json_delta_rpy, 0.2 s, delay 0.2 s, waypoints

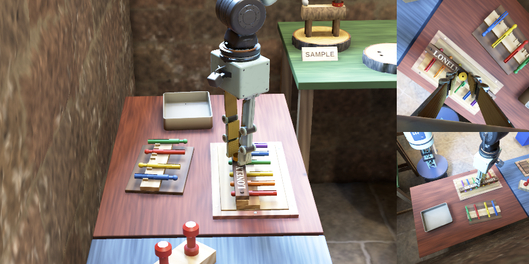R 875 340 79, 0 0 -100, 53 -85 0, 35. Camera 957 1703 837, 1 -89 -46, -100 0 -2

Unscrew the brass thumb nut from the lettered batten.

{"arm": {"position": {"x": 0.2, "y": -0.3, "z": -0.7}, "rotation": {"roll": 0.0, "pitch": 0.0, "yaw": 0.1}, "grip": 0.12}}
